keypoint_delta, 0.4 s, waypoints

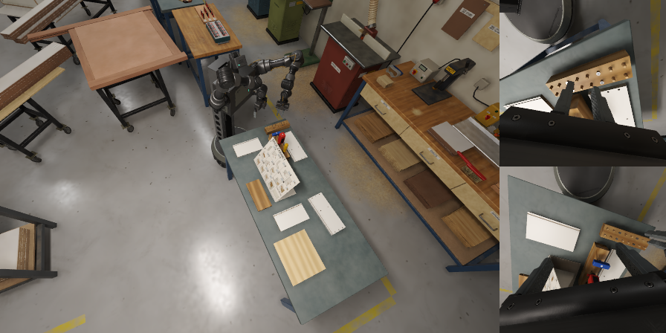R 124 1250 1173, 0 100 0, 58 0 81, 110. L 325 1433 1316, -12 97 -22, 97 7 -24, 31. Base. Camera 1575, 3 88 48, 100 -4 0

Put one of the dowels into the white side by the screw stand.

R500500500 L435549439452490480495497507
